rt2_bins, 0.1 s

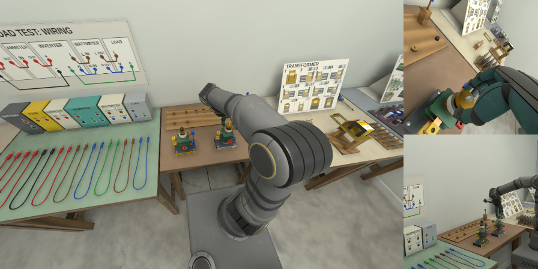R 406 -53 145, 0 1 -100, 3 -100 -1, 32, tips 14 17 104, 20 62 106, 5 62 105. Base. Head -10 52. Camera 13 145 613, 61 -11 -79, -17 -99 0

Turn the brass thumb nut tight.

0 128 128 128 128 128 167 144 127 128 128 128 128 128 128 128 128 128 128 128 128 128
